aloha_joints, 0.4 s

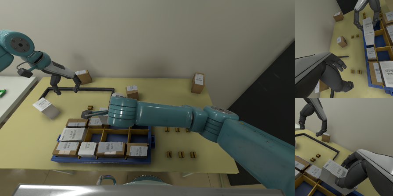R joints 57 -2 -78 106 15 -93 96, 386 148 181, 0 35 -94, 100 0 0, 34, tips 15 21 124, 21 70 126, 4 70 125. L joints 67 62 -57 94 84 -83 -22, 469 359 216, -22 26 -94, -61 72 34, 46, tips 15 -16 124, 21 -77 125, 4 -77 125. Torso joints 362. Base. Head 1 52. Camera 125 1 611, 62 1 -79, 2 -100 0
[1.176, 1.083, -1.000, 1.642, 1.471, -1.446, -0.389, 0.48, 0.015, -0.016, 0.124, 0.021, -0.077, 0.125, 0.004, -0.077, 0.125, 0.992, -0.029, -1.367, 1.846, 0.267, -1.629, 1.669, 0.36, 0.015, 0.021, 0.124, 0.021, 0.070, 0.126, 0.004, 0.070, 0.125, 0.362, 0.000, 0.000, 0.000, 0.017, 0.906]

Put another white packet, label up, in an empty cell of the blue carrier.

[1.175, 1.083, -1.000, 1.642, 1.471, -1.446, -0.389, 0.48, 0.015, -0.016, 0.124, 0.021, -0.077, 0.125, 0.004, -0.077, 0.125, 0.958, -0.012, -1.385, 1.822, 0.233, -1.567, 1.676, 0.20, 0.016, 0.031, 0.122, 0.021, 0.064, 0.124, 0.004, 0.066, 0.124, 0.362, 0.000, 0.000, 0.000, 0.015, 0.907]
